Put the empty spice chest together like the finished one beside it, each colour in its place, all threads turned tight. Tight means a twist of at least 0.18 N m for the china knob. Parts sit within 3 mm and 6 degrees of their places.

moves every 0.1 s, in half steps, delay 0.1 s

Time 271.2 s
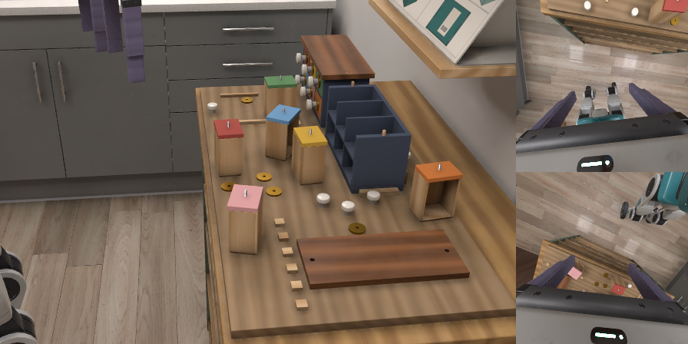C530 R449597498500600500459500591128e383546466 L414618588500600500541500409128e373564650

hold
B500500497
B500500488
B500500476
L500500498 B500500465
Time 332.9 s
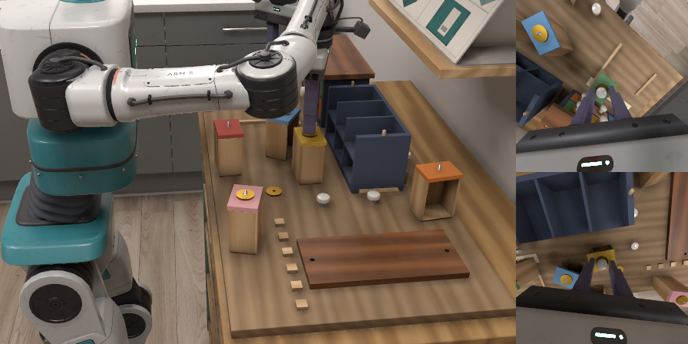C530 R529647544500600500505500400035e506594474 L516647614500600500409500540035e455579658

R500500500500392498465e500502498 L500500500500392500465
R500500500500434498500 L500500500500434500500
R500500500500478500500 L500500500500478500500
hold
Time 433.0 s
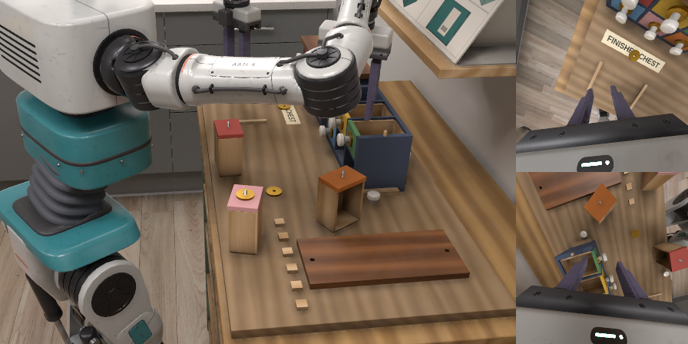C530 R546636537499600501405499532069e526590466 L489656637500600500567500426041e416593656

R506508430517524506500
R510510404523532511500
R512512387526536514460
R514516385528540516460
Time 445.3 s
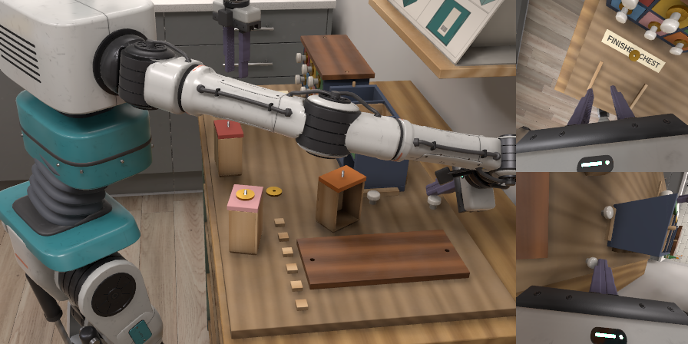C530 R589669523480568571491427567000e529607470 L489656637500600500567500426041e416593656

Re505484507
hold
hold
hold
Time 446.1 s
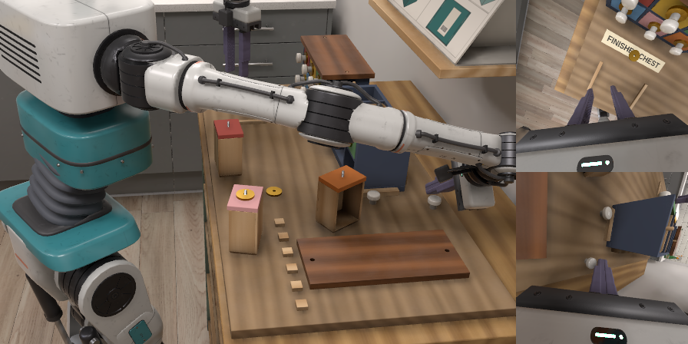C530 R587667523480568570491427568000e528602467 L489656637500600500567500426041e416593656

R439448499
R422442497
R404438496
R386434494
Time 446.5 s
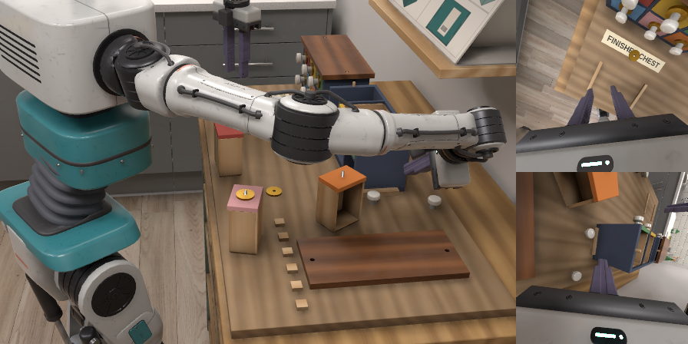C530 R571654523481568570491427568000e514601446 L489656637500600499567500426041e416593656

R376432492
R372432492
R379438499498498502500
R389448512494496501500
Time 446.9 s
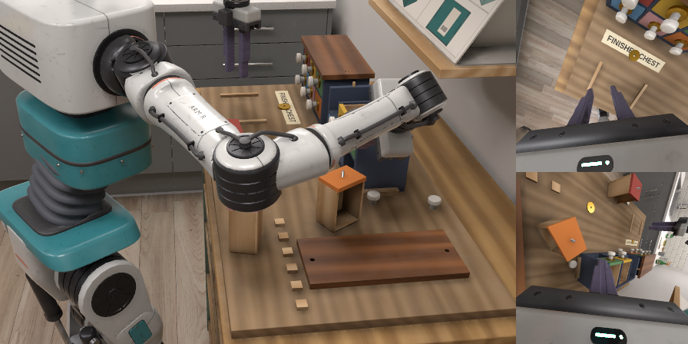C530 R544640521482569570490428569000e496609432 L489656637500600499567500426041e416593656

R408464535486496500500
R431480561476498497500
R448492581471498494500
R460502595467498493500
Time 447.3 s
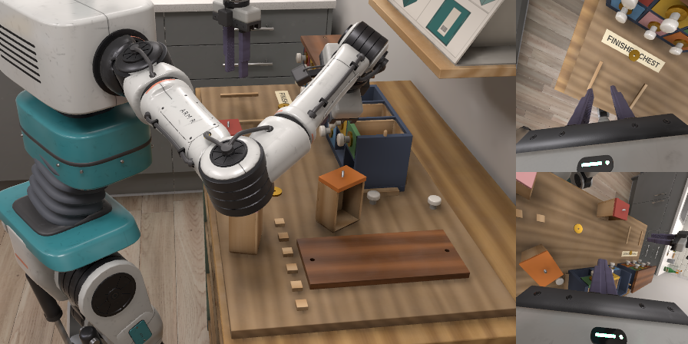C530 R528635533485580557487441580000e500606435 L489656637500600500567500426041e416593656

R467506602465500493500
R469506603465500491500
R471504601465500491500
R471504601465500491500e580434661
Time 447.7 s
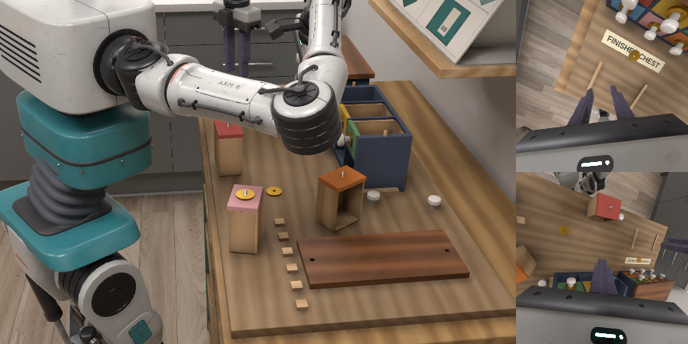C530 R521636556491594533484466593000e525593461 L489656637500600500567500426041e416593656

R469504601465500489500e554430671
R470502599467500489500e528436672
R473502587471500492500e504444654
R478500570477500493500
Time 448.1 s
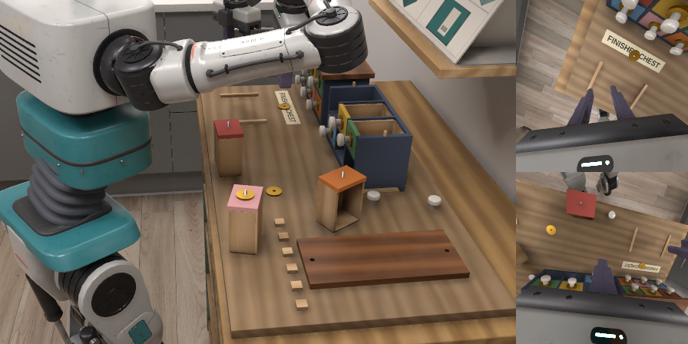C530 R515636577498600507482493598000e532579499 L489656637500600500567500426041e416593656

R486500544487500494500
R493502523494500497500
R499500508498500500500
R500500502
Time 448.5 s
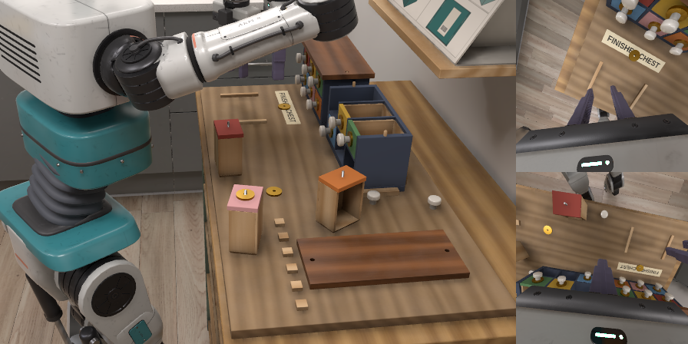C530 R513636583500600499483501598000e530576511 L489656637500600500567500426041e416593656

hold
hold
hold
B500500496
B500500486
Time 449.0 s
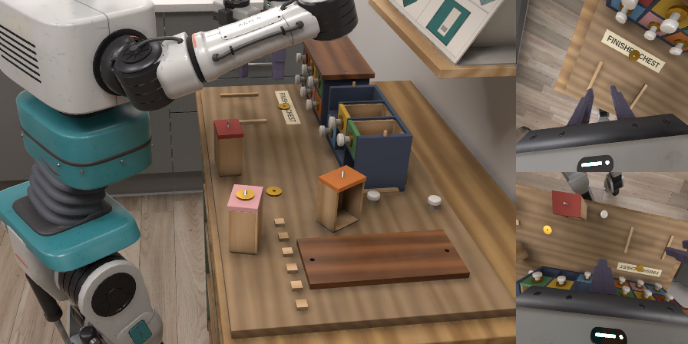C530 R513636583500600500483500599000e530576510 L489656637500600500567500426041e416593656

B500500473
L502500498 B500500460
R500500498 L503500496 B500500448
R500500498 B500500439
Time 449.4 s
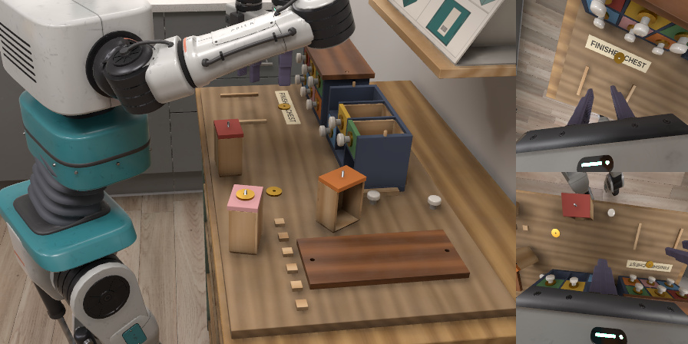C530 R518637570500600500494500600000e526576496 L500656626500600499558499418041e430593654

B500500433
R500500498 B500500429
B500500426
B500500427
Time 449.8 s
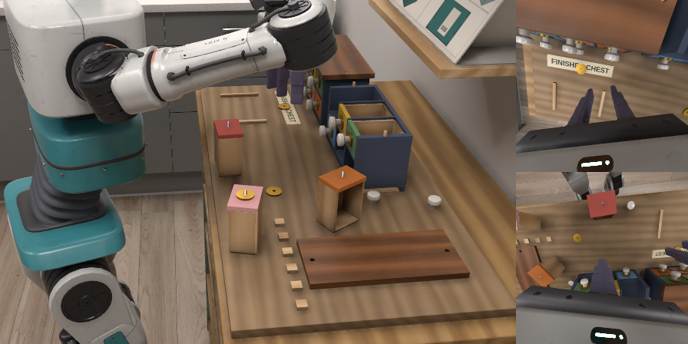C530 R523637546500600500516500599000e514576471 L518656604500600500539500408041e455593646

B500500431
B500500437
B500500445
B500500456
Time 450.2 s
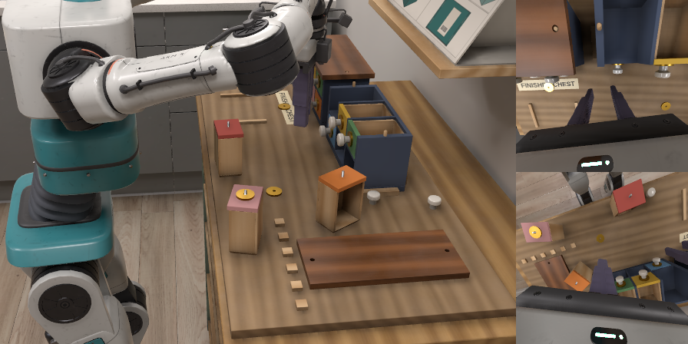C530 R522637523500600500535500594000e500576451 L529656581500600500520500402041e476593635

B500500468
L500500502 B500500481
R502500502
R501500504 L499500504
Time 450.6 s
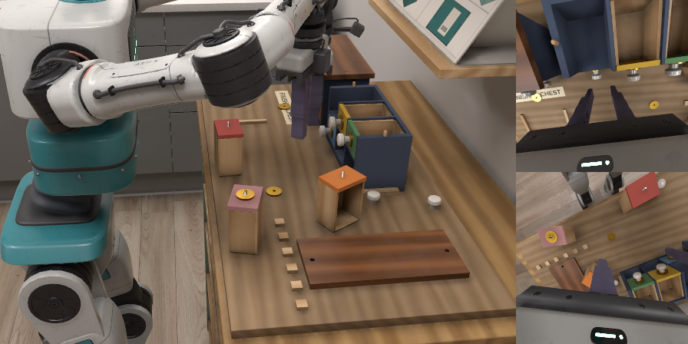C530 R521637515500600500541500591000e494576446 L531656573500600500514500401041e482593630

hold
L500500500
hold
hold
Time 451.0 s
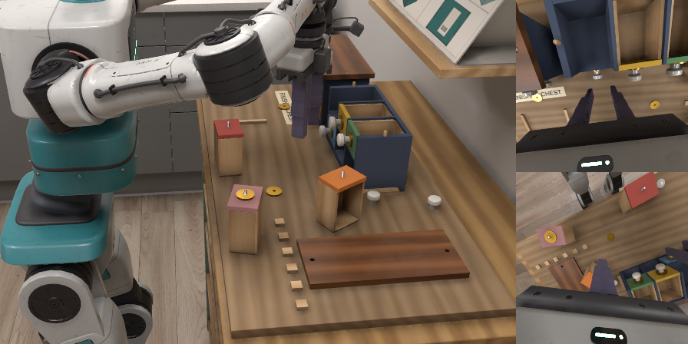C530 R521637516500600500541500591000e494576446 L531656574500600500514500401041e482593631

hold
R498506502500498500500 L499502506
R495516505500496500500 L495504518
R490534513500490500500 L490510541
R485552520500484500500 L486516567
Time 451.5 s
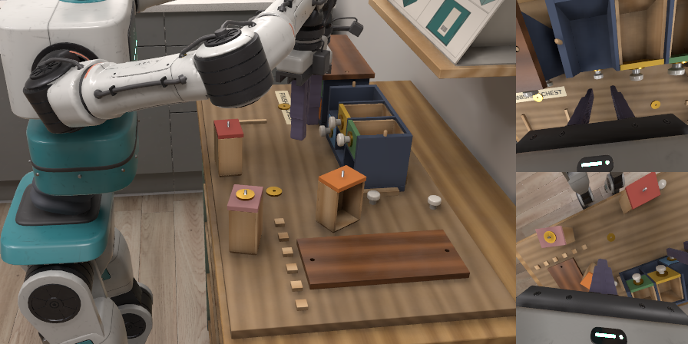C530 R521639517500600500539500592000e495578447 L531657576500600500514500401041e480594634

R478570527500478500500 L481522594
R473584531500474500540 L476526614500500500504
R473588533500474500540e517532521 L472530625
R475584531502476500540 L472530627
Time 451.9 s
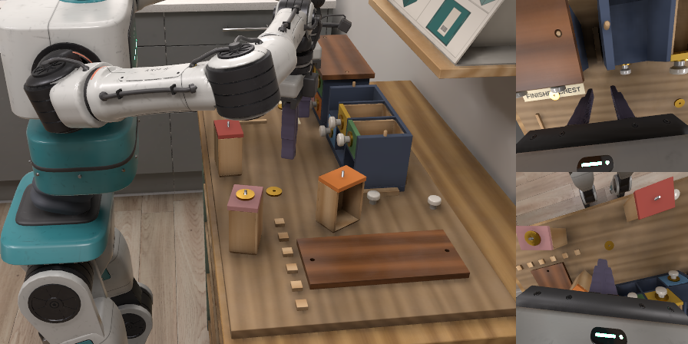C530 R516656523500600499522501597000e499585451 L526662598501600499514499401041e468597652

R480570523502480500540 L475532620
R486556516500484500540 L477532606
R491536509500490500529 L482528580
R495522505 L488524555
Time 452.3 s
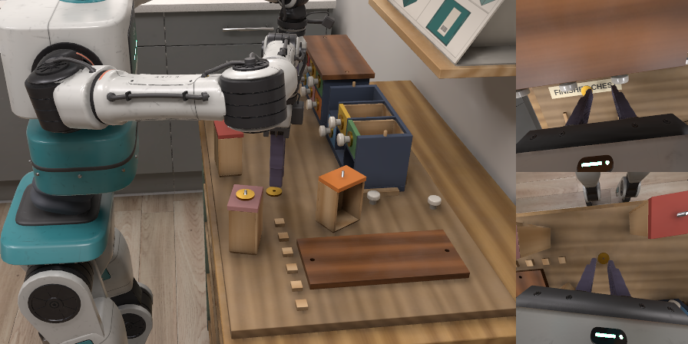C530 R512670527500600499508501600046e501591454 L520669623500600499514499401045e455601663

R500510502 L494516527
R500504500 L499510510
L500504502502500500500
hold
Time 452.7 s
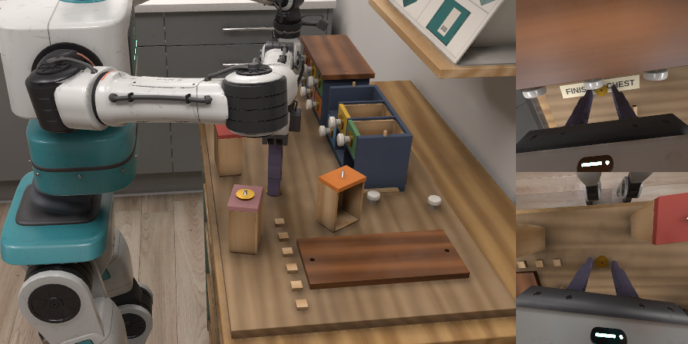C530 R511672528500600500507500600046e501592454 L519672629500600499514499401045e453602664

R500500500
hold
hold
R500504500 L500502500
R500508500 L500506500
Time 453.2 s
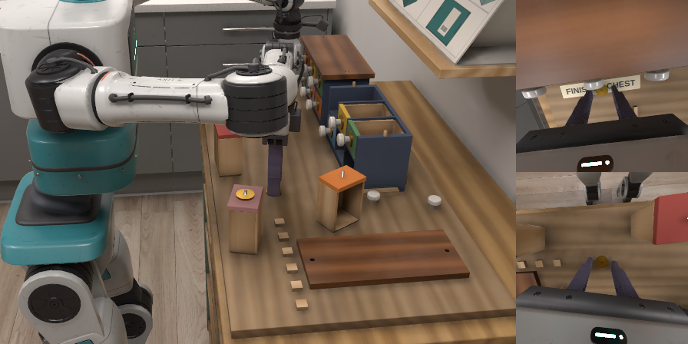C530 R511672528500600500508500600046e502592454 L519672629500600500514500401045e453602664

R500510500 L500512500
R500512500500500498500 L500514500
R498512500 L500510500
R498508500 L500506500
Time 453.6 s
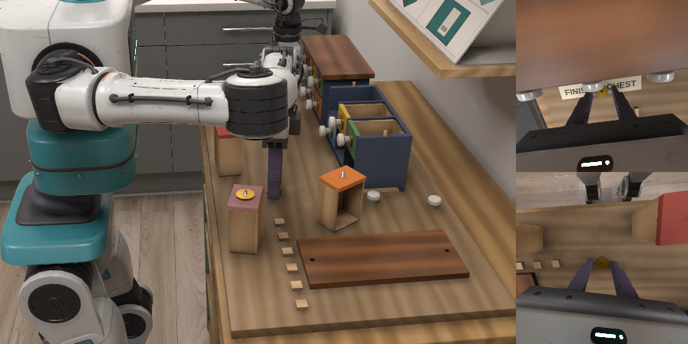C530 R511675528501600500507500600046e502593454 L519674629500600500514500401045e453603664

L500504500
Le502492500
hold
R500502500500500500460 L500500500500500500460
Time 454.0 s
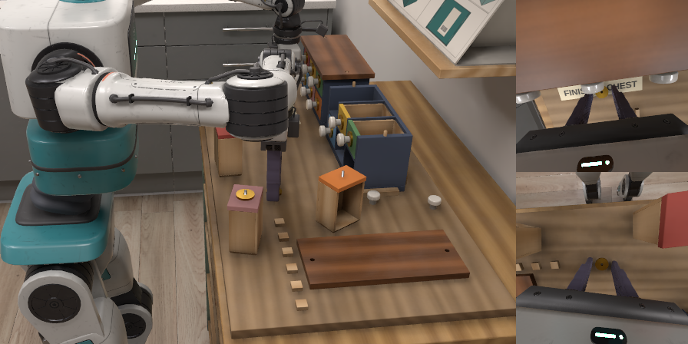C530 R511675528501600500508500600046e502593455 L519675629500600500514500401045e453602664

R500502500500500500460 L500500500500500500460
R500502500500500500460 L500500500500500500460
hold
R502502500500500500460
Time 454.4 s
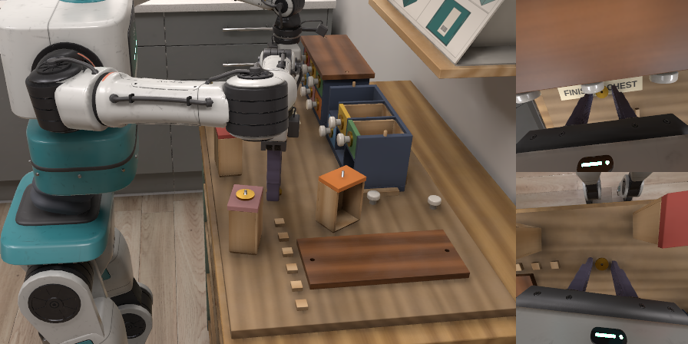C530 R511675528501600500508500600029e502593455 L519675629500600500514500401029e453602664

R500502498500500500490 L500500500500500500471
R500502500500500500490
R500502500500500500490
hold
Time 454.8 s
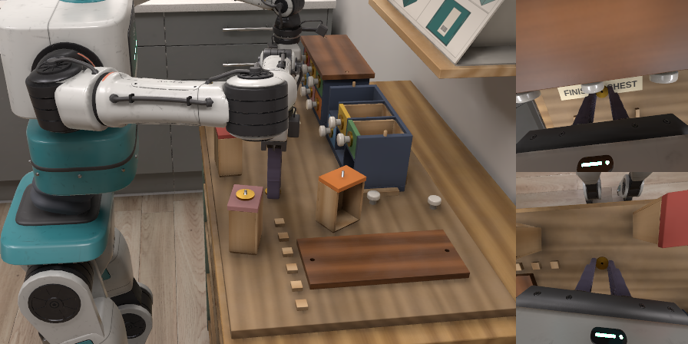C530 R511675528501600500508500600029e502593455 L519675629500600500514500401028e453602664

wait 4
R500498498 L500496498
R503490496 L497488493500498500500
R509476493 L490472474500492500500
R516462488 L480460453500486500500
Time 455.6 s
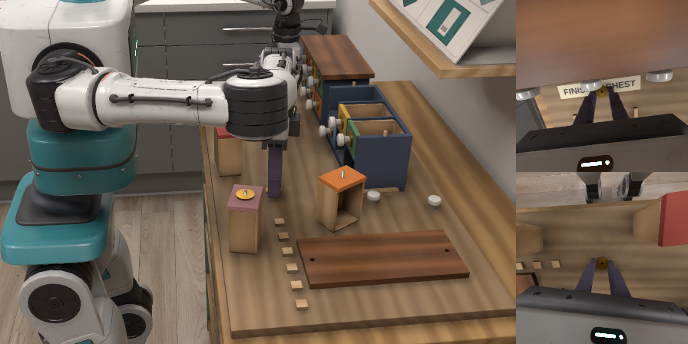C530 R512673527501600500508500600029e501592454 L518672626500600500516500401028e453601664

R527448480e490472484 L469452421500478502500
R536438471e487466480 L457448393500470502500
R546430462 L451446376500464500500
R551424457 L446450369498462502500
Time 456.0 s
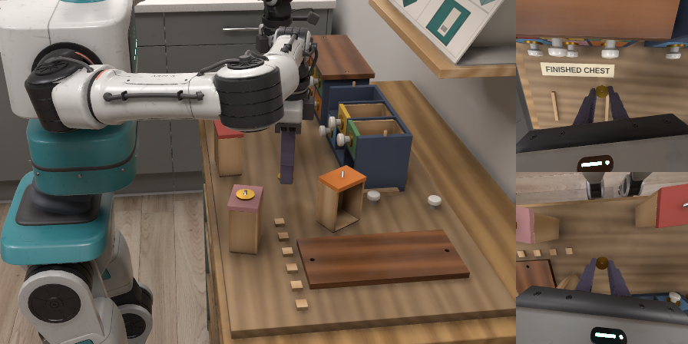C530 R520659521500600500508500600029e498586449 L510661604501600501537500407028e459596660

R555424455 L444452367498462502500
R555430457 L446450367498462502500e562460432
R543446466 L446450367498460502500e562452420
R532464474 L446450367498460502500
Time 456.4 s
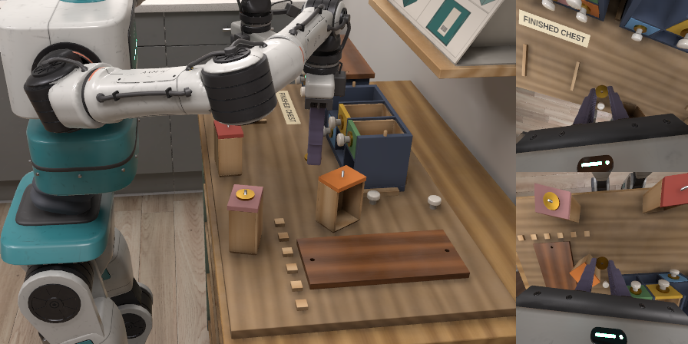C530 R531645512500600500508500600029e496582445 L498650575500600501562500422028e472588645

R527478480 L450456380498464502500
R525490479 L458466397498470502500
R525500479 L472480425498478500500
R525506481 L484494455498488500500
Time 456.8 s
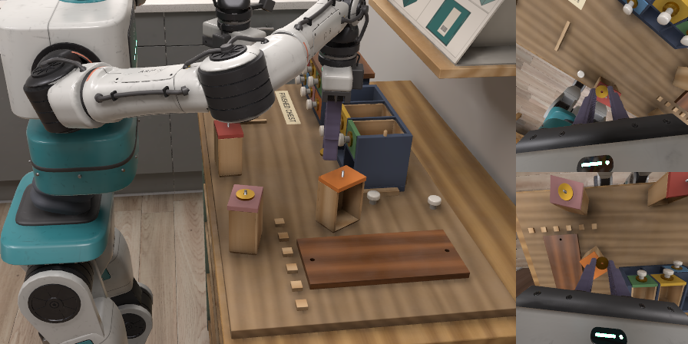C530 R537642507500600500508500600029e495581445 L489642553500600501578500438028e481580627

R523508483 L493504481
R518510484 L499508494
R514508490 L500506498500498500500
R507506495 L500502500
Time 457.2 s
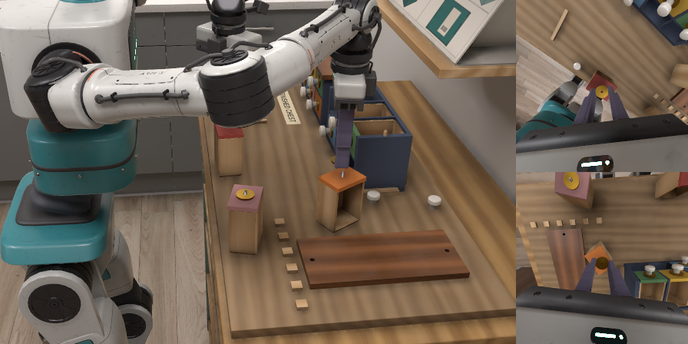C530 R541644504500600500508500600029e495583444 L488644550500600500580500440028e482580625

hold
hold
hold
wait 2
R502502500 L500504500
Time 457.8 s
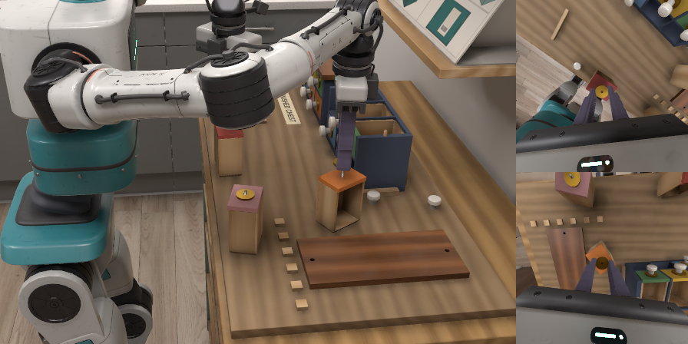C530 R541644504501600500508500600029e496583444 L488644551500600500580500440028e482580625

R502504498 L498508500
R503510496 L498510500
R503512496 L498512500
R502514498 L498516500
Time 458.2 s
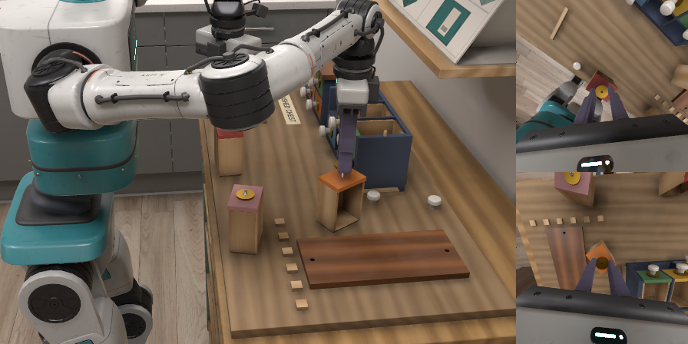C530 R542646503501600500508500600029e496584444 L487646551500600500580500440028e482581625

R500516498 L498516500
R500514498 L500514500
R500512500e500498500 L500512500
R500510500 L500510500
